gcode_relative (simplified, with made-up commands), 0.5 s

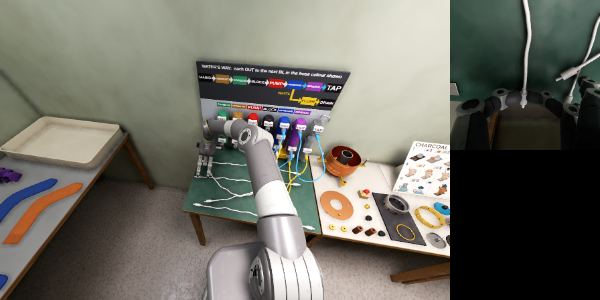R 745 170 799, -7 18 -98, -98 18 11, 6, tips 0 -18 156, 30 108 170, 0 12 159, -30 110 169. Base. Head -8 48. Camera 18 146 1712, 66 -9 -74, -14 -99 0

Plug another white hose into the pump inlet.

G91 G1 X-0.3 Y-0.2 Z9.2 A0.0 B0.0 C0.0 S0.0
M100 (thumb) 0.0 -8.5 6.5
M100 (index) 0.0 -6.5 3.9
M100 (middle) 0.0 13.0 11.6
M100 (ring) 0.0 -1.4 0.7
